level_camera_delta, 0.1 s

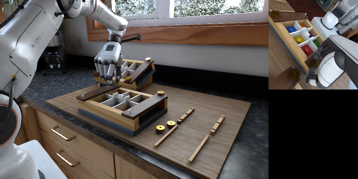R -97 247 790, 0 100 0, -27 0 -96, 14, tips 24 41 154, 24 92 157, 9 61 96, -14 57 85, -30 56 76. Base. Camera 334, -1 33 94, 100 3 0

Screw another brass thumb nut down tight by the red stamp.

R500499499500456500499t500500500i500500500m500501508r499501506l501499506 B500500500
